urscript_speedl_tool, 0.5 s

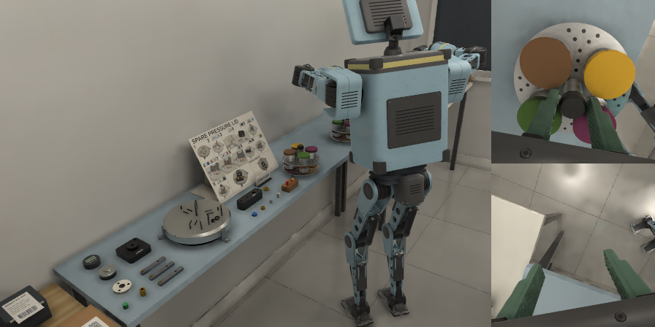R 937 695 2283, 10 100 -1, -8 0 -100, 72. L 499 773 2135, -1 100 1, 78 1 -63, 34. Base. Camera 895, -3 43 90, 100 7 0

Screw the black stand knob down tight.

speedl(in_tool([0.000, 0.000, 0.000, 0.00, 0.00, 0.00]), a=5) # right
rq_move(88) # right
speedl(in_tool([-0.007, -0.001, -0.002, -0.01, -0.01, 0.03]), a=5) # left
rq_move(148) # left
set_base([0.000, 0.000, 0.000])
